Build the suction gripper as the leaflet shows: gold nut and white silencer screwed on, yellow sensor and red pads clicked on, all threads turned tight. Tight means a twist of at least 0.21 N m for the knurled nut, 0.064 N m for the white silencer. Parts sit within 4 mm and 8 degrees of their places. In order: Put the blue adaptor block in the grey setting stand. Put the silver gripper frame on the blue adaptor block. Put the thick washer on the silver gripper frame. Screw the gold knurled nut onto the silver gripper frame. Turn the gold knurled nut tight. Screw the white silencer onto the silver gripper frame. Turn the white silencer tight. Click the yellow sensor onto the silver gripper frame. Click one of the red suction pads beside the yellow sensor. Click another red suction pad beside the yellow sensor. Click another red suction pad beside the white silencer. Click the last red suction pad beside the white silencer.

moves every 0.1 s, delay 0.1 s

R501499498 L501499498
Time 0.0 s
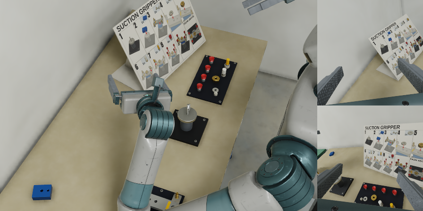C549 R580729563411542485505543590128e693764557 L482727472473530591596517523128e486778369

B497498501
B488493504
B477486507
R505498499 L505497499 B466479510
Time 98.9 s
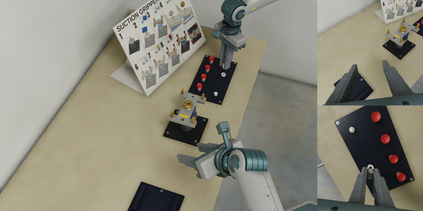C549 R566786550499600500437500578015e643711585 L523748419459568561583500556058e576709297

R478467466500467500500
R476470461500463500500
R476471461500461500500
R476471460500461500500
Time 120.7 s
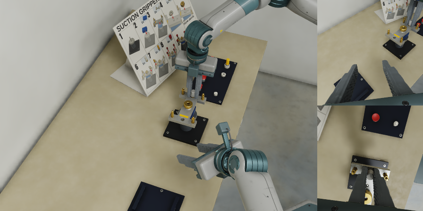C549 R532775498499600500595500470015e602698548 L523748418459568561583500556058e576709297

hold
hold
hold
R501499501500495500500
R501499501500476500500
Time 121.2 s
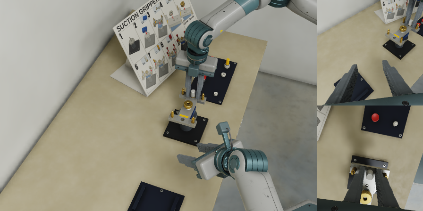C549 R532775498500600500595500470025e602698548 L523748419459568561583500556058e576709297

R502499501500456500500
R502499501500443500500
R502499501500439500500
R502499500500439501500
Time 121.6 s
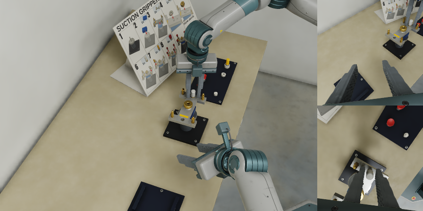C549 R532775498500600500597500523025e602700548 L523748418459568561583500556058e576709297

R502499500500439501500
R502500501500438500500
R501500501500438500500e497506498
R501499501500438500500
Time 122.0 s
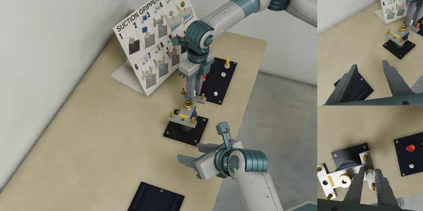C549 R532775498500600500554500584025e602703549 L523748418459568561583500556058e576709297

R501498500500438500500
R502499501500438500500
R501499501500439500500
R501500501500439500500
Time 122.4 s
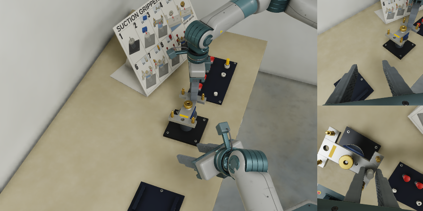C549 R532775499500600500480500598025e602705549 L523748418459568561583500556058e576709297

R501499501500438500500
R502499501500438500500
R502499501500438500500
R501499500500438500500e499504499
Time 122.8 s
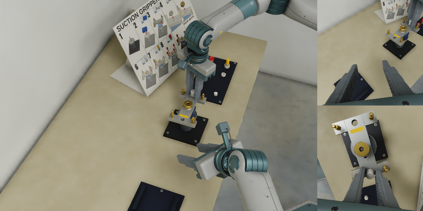C549 R532775499500600500418499557025e601707550 L523748418459568561583500556058e576709297

R501499500500438500500
R501499500500439500500
R501500501500439500500
R501500501500439500500
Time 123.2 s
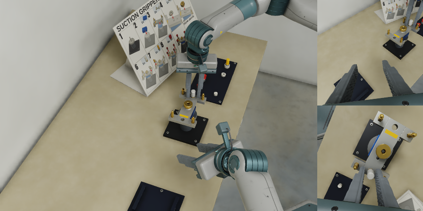C549 R532775498499600500401499483025e601708550 L523748418459568561583500556058e576709297

R501499501500438500500
R501499500500438500500
R501499500500438500500
R501499500500438500500
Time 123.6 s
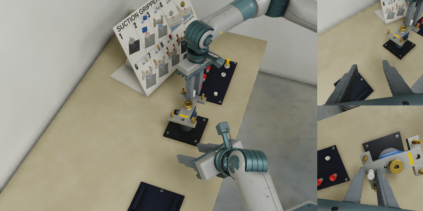C549 R532775499499600500441499419025e601710550 L523748418459568561583500556058e576709297

R502499500500443500500e498500497
R502499500500462500500
R502499501500482500500
hold
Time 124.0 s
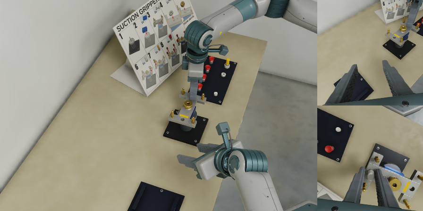C549 R532775498499600500498500400025e601710550 L523748418459568561583500556058e576709297

R501499501
hold
R501499500500500500492
hold
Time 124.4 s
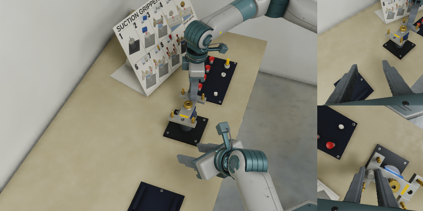C549 R532775499500600500500500400025e601710550 L523748418459568561583500556058e576709297

R502499500500500500492
R502499501500500500493
hold
hold
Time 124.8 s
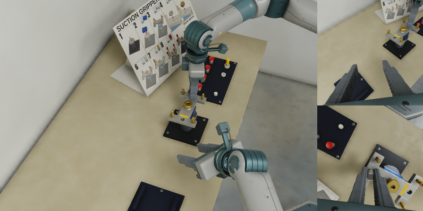C549 R532775498500600500500500400015e601710550 L523748418459568561583500556058e576709297

R502499501500505501500
R502499501500525500493
R502499501500546500500
R502499502500560500500
R502499502500564500500
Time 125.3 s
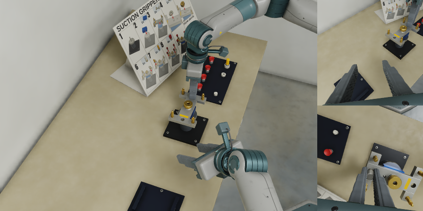C549 R532775498499600500465499406015e601709550 L523748418459568561583500556058e576709297

R502499502500565500500
R502499502500565500500
R502499502500565500500
R502499502500565500500
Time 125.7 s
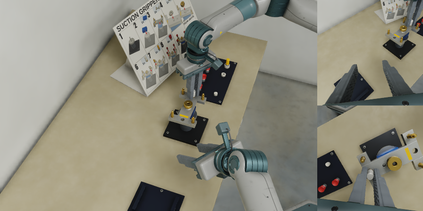C549 R532775498499600500408499460015e601709550 L523748418459568561583500556058e576709297

R502499502500565500500
R502499502500565500500e499495498
R503499502500565500500
R503499501500565500500
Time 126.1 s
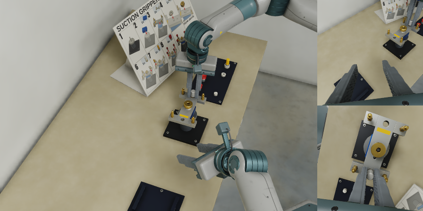C549 R532775498499600500408499539015e602707550 L523748418459568561583500556058e575709297

R503499501500565500500
R503499501500565500500
R503499501500565500500
R503499501500565500500e499494497
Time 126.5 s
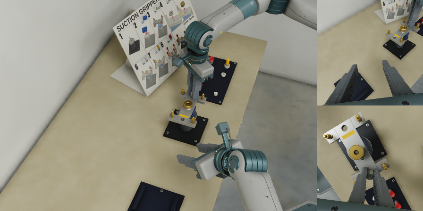C549 R532775498499600500465500593015e602705550 L523748418459568561583500556058e576709297

R503499501500565500500
R503499501500565500500
R502499501500565500500
R502499501500565500500
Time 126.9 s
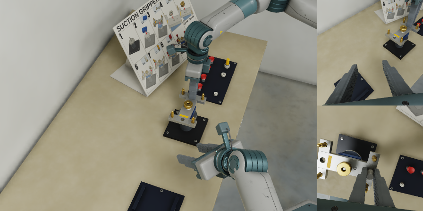C549 R532775498499600500543500590015e602703549 L523748418459568561583500556058e576709297

R502499501500566500500e499492496
R502499501500563500500
R502499501500552500500
R502499501500540500500
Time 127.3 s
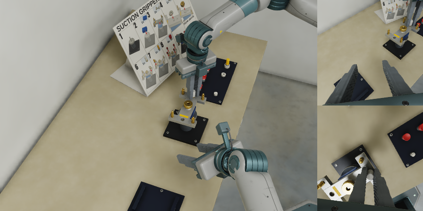C549 R532775498500600500594500533015e602700548 L523748418459568561583500556058e576709297

R502499501500533500500
R502499501500531501500
R502499500500531500500
R502499501500529500500
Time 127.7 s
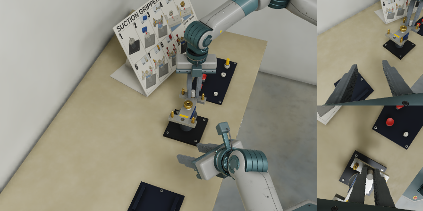C549 R532775498499600500600501492016e602699548 L523748419459568561583500556058e576709297

R502499501500520500500
R502499501
hold
hold
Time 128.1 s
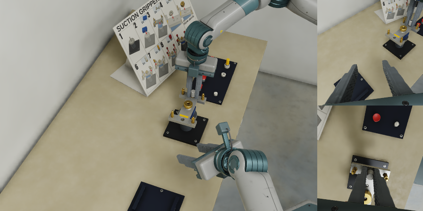C549 R532775498499600500596501470016e602698548 L523748418459568561583500556058e576709297

R502499500500500500510
R502499500500500500507
R502498500500499500509
R501498501
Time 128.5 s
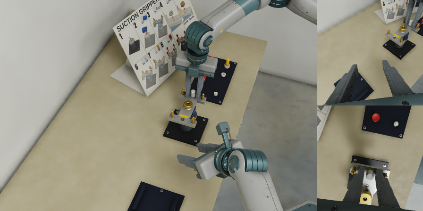C549 R532775498499600500595501470023e602698548 L523748419459568561583500556058e576709297

hold
R501495501
R501491500
R502482501
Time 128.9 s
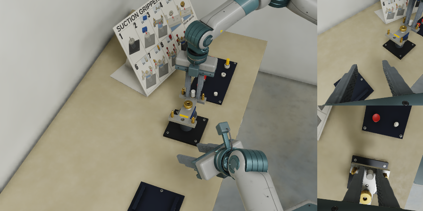C549 R532775498499600500596501471026e602697548 L523748418459568561583500556058e576709297

R503476503500499500504
R507474510503495499500
R513477520505489499500
R520484533509481499500
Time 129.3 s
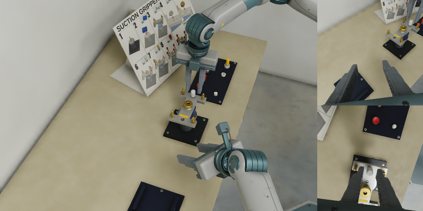C549 R533767500500600502597501474030e604693549 L523748418459568561583500556058e576709297

R525491544512475499500
R528499550515470499500
R528504553516468500500
R528510552516467502500e530495530
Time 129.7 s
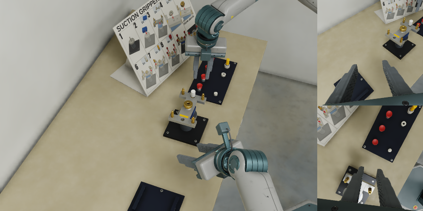C549 R541764516497598517600502506030e612689558 L523748419459568561583500556058e576709297

R527513552516467504500
R528515550516468505500
R528517549515468507500
R528518548514467508500
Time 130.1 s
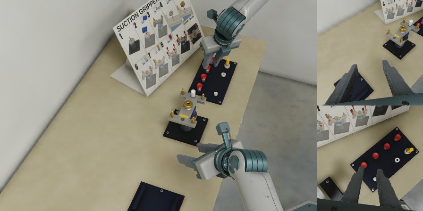C549 R551769534482593532589502546030e627690571 L523748418459568561583500556058e576709296

R528518547513467510500
R528518546511467511500e573524544
R529518545510468512500e584529542
R528519542509469513500e591536537
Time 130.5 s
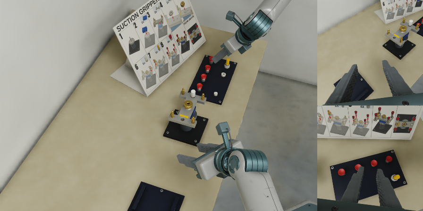C549 R560776551456583533562501578030e653698587 L523748419459568561583500556058e576709296

R527522538507471512500
R522526531505476510500e577543518
R517531523504483508500e556537510
R509532513503490505500e530529505
